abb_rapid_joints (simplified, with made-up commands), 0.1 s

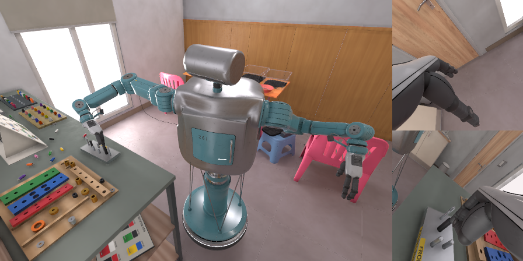R joints 97 119 -99 90 146 -80 -100, 260 -541 73, 13 22 -97, 51 82 25, 0, tips 21 44 80, 17 46 124, 6 44 74. L joints -42 19 88 124 90 -88 -37, 145 541 50, 0 0 -100, -100 0 0, 96, tips 15 12 123, 21 -106 124, 4 -106 125. Torso joints 217. Base. Camera 832 165 676, -78 -28 -56, -33 94 -1
T_ROB_R: MoveAbsJ [96.7,119.0,-99.3,89.7,145.6,-80.2,-99.8], v10, fine, tool0;
T_ROB_R: g_MoveTo 0.0;
T_ROB_R: Set_thumb [21.2,44.1,80.2];
T_ROB_R: Set_index [17.4,46.2,124.0];
T_ROB_R: Set_middle [6.3,43.8,74.3];
T_ROB_L: MoveAbsJ [-42.2,18.6,88.4,124.1,89.9,-87.6,-37.3], v10, fine, tool0;
T_ROB_L: g_MoveTo 96.0;
T_ROB_L: Set_thumb [15.2,12.0,123.1];
T_ROB_L: Set_index [21.2,-105.7,124.2];
T_ROB_L: Set_middle [4.1,-106.2,125.3];
Set_torso [216.8];
Set_base [0.0,0.0,0.0];

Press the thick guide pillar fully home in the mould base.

T_ROB_R: MoveAbsJ [96.5,119.2,-98.8,90.1,145.3,-80.2,-99.4], v20, fine, tool0;
T_ROB_R: Set_thumb [21.5,44.3,80.8];
T_ROB_R: Set_index [18.1,45.4,123.7];
T_ROB_R: Set_middle [6.3,43.8,74.2];
